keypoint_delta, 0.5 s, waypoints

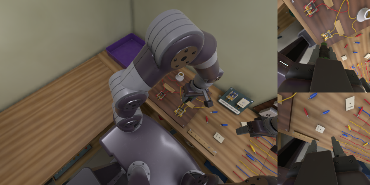R 517 577 94, 1 100 0, 99 -1 -17, 52. L 260 553 264, 0 100 0, 100 0 5, 30. Base. Camera 749, 0 88 48, 100 0 0

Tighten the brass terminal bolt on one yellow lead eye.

R501500500 L495501505480499524519499475 B500500500
